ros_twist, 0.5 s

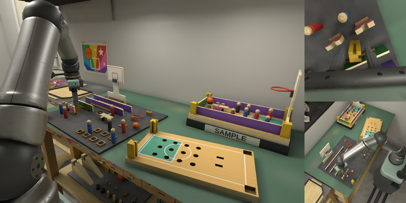R 443 434 905, 0 0 -100, 45 89 0, 42. Base. Camera -36 -403 1221, 76 56 -33, 60 -80 1

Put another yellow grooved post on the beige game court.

twist: {linear: {x: 0.000, y: 0.000, z: 0.000}, angular: {x: 0.00, y: 0.00, z: 0.00}}
gripper: {position: 0.000}
cmd_vel: {linear: {x: 0.000, y: 0.000}, angular: {z: 0.000}}
